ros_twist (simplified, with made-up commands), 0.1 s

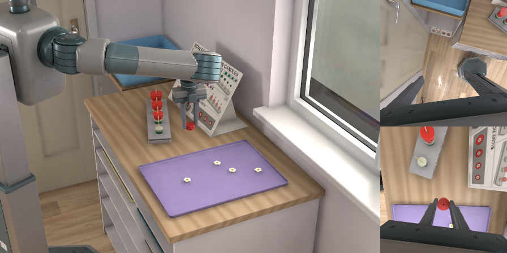R 544 -308 114, 1 0 -100, 87 -50 0, 38. L 384 545 435, 0 0 -100, 0 -100 0, 128. Base. Camera -868 -1659 1238, 63 60 -50, 69 -73 -1

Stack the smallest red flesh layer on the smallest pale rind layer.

right_twist: {linear: {x: -0.061, y: 0.230, z: 0.070}, angular: {x: -0.01, y: -0.02, z: 0.26}}
right_gripper: {position: 0.032}
left_twist: {linear: {x: 0.000, y: 0.000, z: 0.000}, angular: {x: 0.00, y: 0.00, z: 0.00}}
left_gripper: {position: 0.128}
cmd_vel: {linear: {x: 0.000, y: 0.000}, angular: {z: 0.00}}
